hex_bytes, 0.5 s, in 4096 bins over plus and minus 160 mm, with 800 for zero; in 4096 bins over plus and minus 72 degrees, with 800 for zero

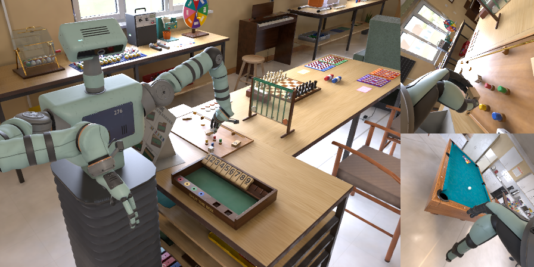R -185 592 631, 0 100 0, 68 0 -73, 81, tips 13 -10 103, 20 89 104, 5 90 105. L 81 873 1562, -21 97 9, 19 13 -97, 22, tips 13 -22 104, 20 -57 105, 5 -57 105. Base. Camera 973, 1 50 87, 100 -1 0

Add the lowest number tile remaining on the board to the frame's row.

7FD8058028008008000008008008008008008008008008008A7E8F61281B9516B9E7B8018238018097F3804800800800800800800
